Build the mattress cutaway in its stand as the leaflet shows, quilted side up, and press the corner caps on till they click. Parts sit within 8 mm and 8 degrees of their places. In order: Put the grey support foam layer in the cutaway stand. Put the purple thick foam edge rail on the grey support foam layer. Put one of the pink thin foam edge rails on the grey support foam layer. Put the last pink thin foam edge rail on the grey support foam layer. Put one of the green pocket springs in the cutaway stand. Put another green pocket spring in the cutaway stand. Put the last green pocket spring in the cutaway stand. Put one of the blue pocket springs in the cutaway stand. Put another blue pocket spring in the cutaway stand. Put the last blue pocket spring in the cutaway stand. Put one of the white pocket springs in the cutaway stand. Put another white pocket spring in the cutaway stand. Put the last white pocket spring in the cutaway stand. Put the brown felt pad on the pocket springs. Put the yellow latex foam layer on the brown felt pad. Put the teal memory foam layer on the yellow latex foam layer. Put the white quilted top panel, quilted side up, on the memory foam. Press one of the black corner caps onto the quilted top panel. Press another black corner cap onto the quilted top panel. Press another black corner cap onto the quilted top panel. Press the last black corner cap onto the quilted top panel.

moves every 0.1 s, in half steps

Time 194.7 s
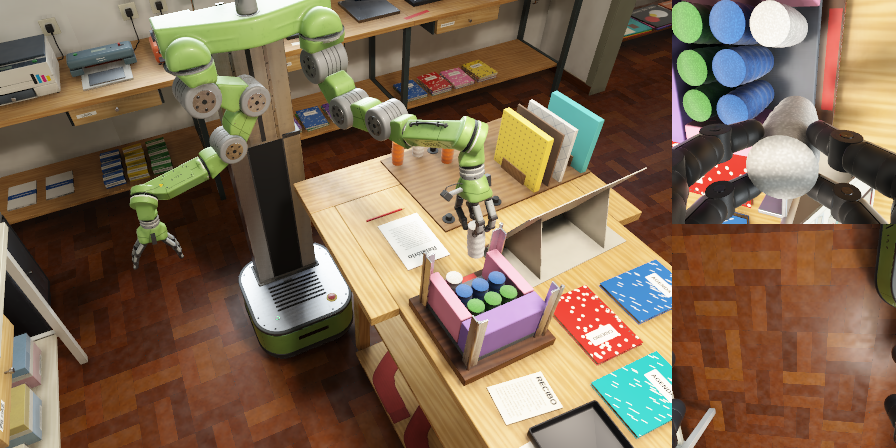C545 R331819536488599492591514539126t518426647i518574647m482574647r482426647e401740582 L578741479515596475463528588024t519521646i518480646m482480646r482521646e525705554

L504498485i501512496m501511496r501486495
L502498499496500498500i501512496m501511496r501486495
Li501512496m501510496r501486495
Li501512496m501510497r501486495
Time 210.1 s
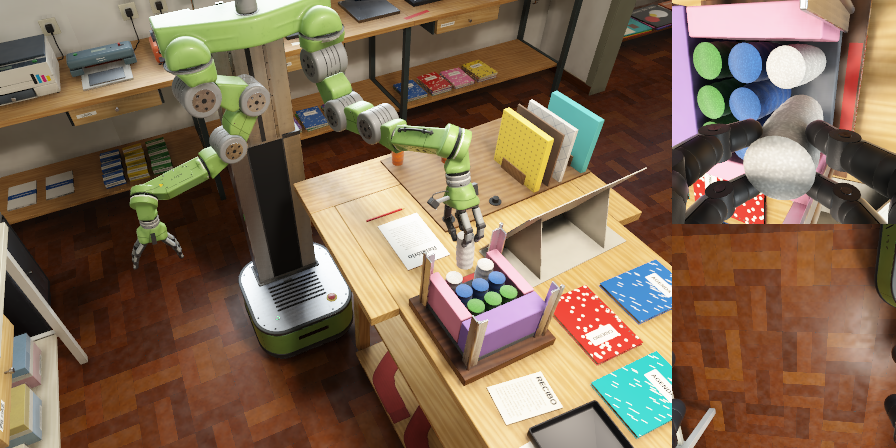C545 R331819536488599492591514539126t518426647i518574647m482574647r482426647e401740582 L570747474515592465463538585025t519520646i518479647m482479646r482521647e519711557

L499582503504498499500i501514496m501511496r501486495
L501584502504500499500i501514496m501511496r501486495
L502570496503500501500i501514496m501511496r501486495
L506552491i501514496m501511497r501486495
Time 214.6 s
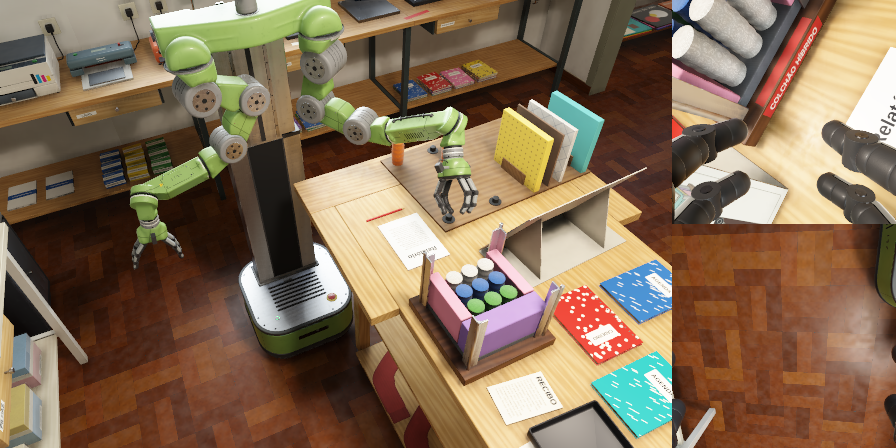C545 R331819536488599492591514539126t518426647i518574647m482574647r482426647e401740582 L574764521502573432428548550044t519530647i518470647m482471646r482530647e508740599

hold
hold
L498498501 B500501500
B498506500
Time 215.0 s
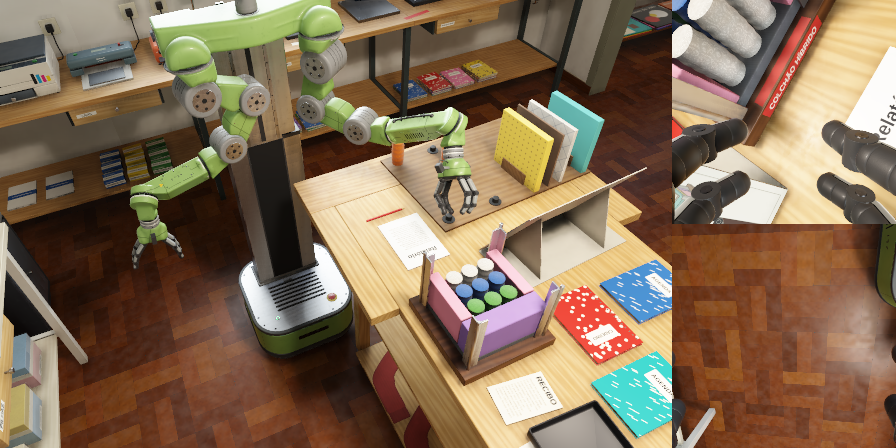C545 R331819536488599492591514539126t518426647i518574647m482574647r482426647e401740582 L574764521502574432428548550044t519530647i518470647m482471646r482530647e508740599

B495516500
B492528500
B489539500
B485548500
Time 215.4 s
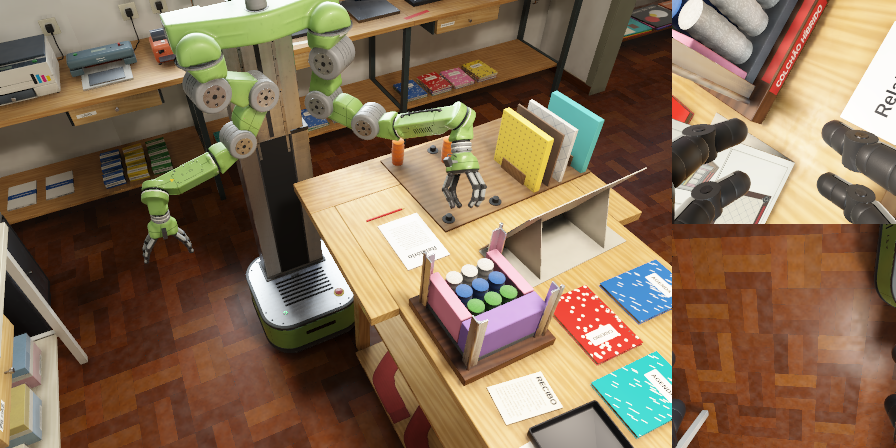C545 R341820544489599493591513539126t518426647i518574647m482574647r482426647e410740589 L584764528503574433428548550044t519530647i518470647m482471646r482530647e516740605

B483554500
B482559500
B482561500
B482561500
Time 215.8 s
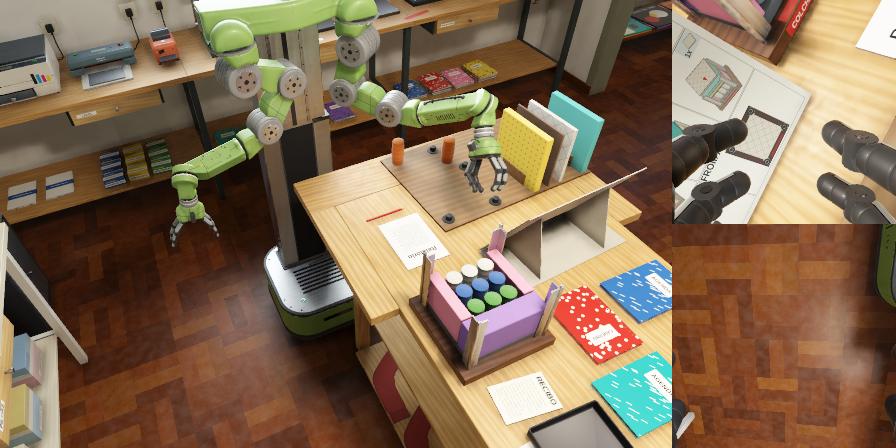C545 R361819561488599492591514539126t518426647i518574647m482574647r482426647e428740605 L604764545502574432428548550044t519530647i518470647m482471646r482530647e535740621

B483557500
B484552500
B486545500
B489536500
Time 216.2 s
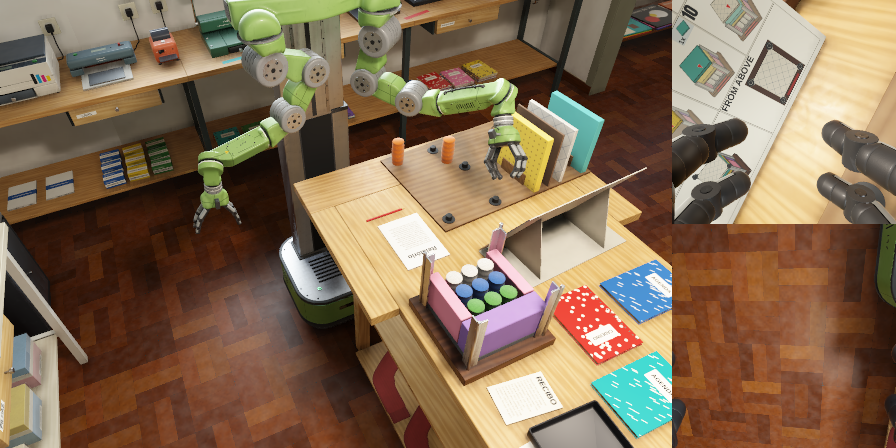C545 R378819575488599492591514539126t518426647i518574647m482574647r482426647e446740619 L621765560502574432428548550044t519530647i518470647m482471646r482530647e553740636

B493525500
B496513500
hold
hold
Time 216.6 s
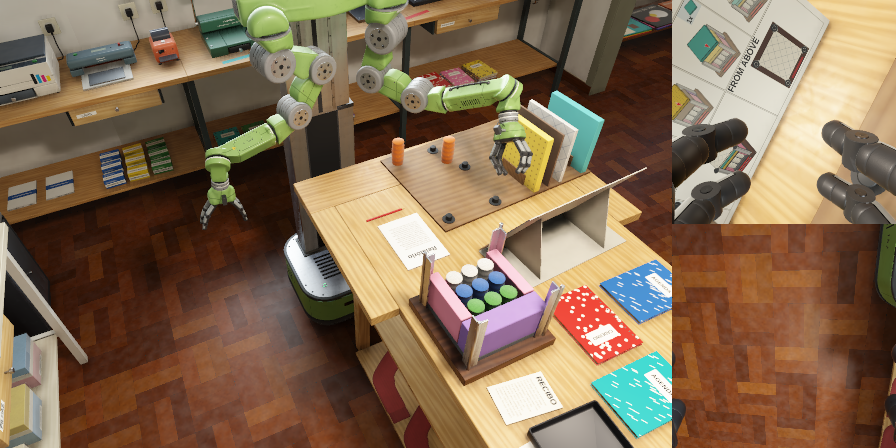C545 R382819579488599492591514539126t518426647i518574647m482574647r482426647e451740624 L625765563502574432428548550044t519530647i518470647m482471646r482530647e558740641

hold
hold
hold
hold
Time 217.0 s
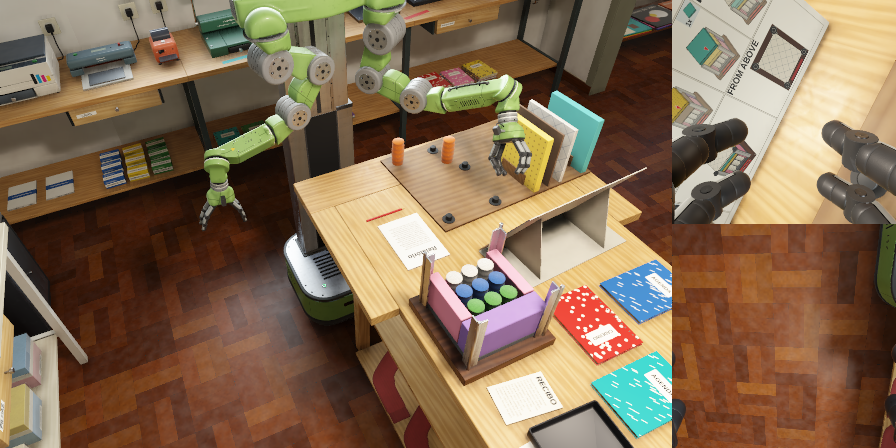C545 R381819578488599492591514539126t518426647i518574647m482574647r482426647e451740624 L624765562502574432428548550044t519530647i518470647m482471646r482530647e558740640

hold
hold
hold
L498492511498498501500t500497500i500504500m500503500r500496500
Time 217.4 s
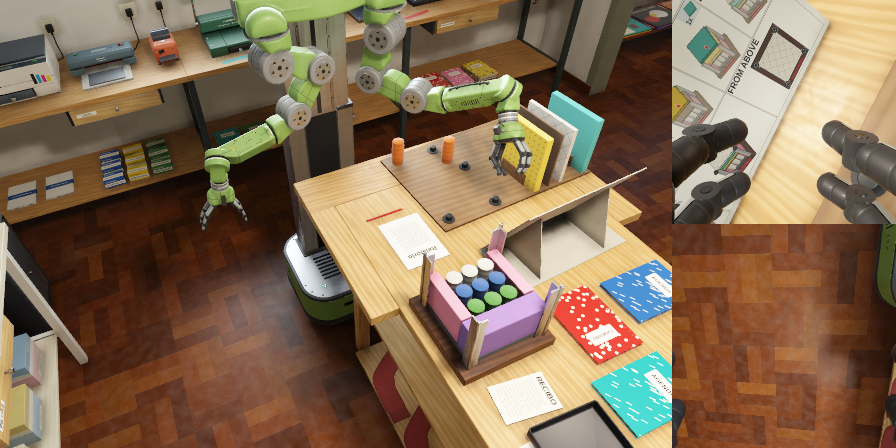C545 R381819578488599492591514539126t518426647i518574647m482574647r482426647e451740624 L624764563502574432428548550044t519530647i518470647m482471646r482530647e558740641

L499484527494496502500t500491500i500510500m500509500r500490500
L503472551487492506500t500488500i500513500m500512500r500487500
L504464573482488510500t500499500i500503499m500502500r500497499
L505454589481486511500t500495498i500508497m500508498r500491497e476504539
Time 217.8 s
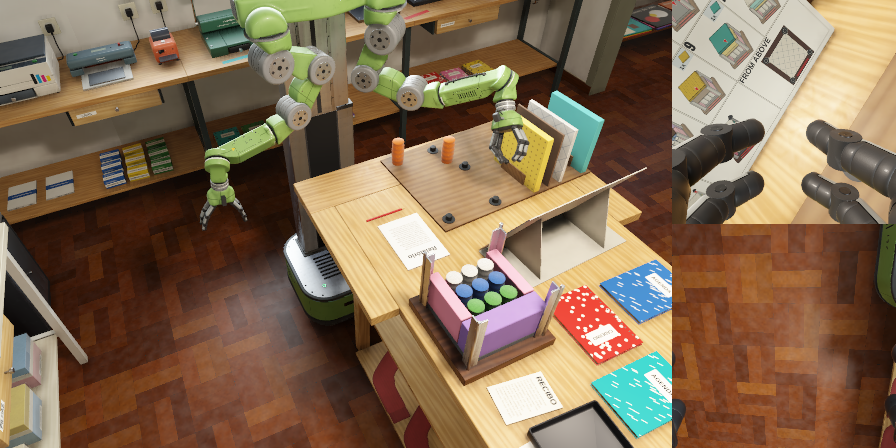C545 R381819578488599492591514539126t518426647i518574647m482574647r482426647e451740624 L625758574504567426422549540026t519522647i518480646m482479646r482520646e555740645

L504450594478484510500t500495500i500504500m500504500r500496500e476508539
Re500500500 L503450597476484511500t500496499i500504499m500504499r500496499e480514535
L503452600476484514500t500495499i500508498m500507498r500493498e483512531
L504454601476482514500t500501500i500499500m500499500r500501500e481506530
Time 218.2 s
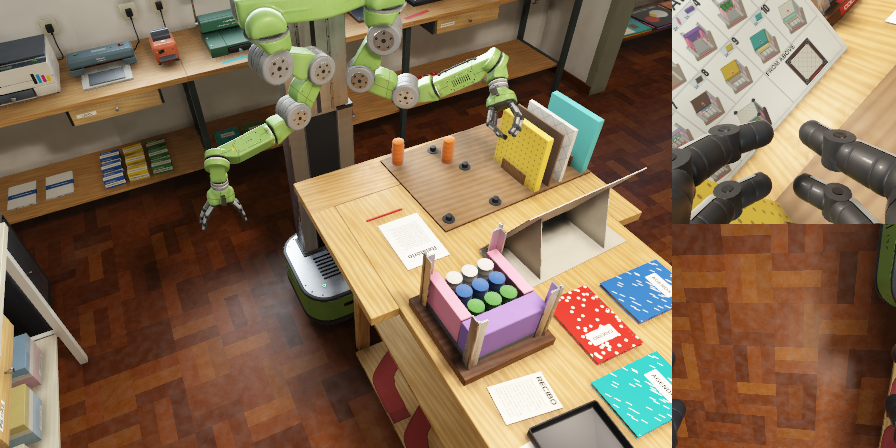C545 R381819578488599492591514539126t518426647i518574647m482574647r482426647e451740624 L626749591508556418416548524014t519516645i518486645m482485645r482514645e550742653

Re500498500 L505458603475482513500t500498500i500503500m500503500r500497500e486510526
L505462603475482513500t500501501i500497502m500498502r500503502e487508523
L506470605473480514500t500499500i500502500m500502500r500498500
L507480606471480515500t500501501i500498501m500498501r500503501
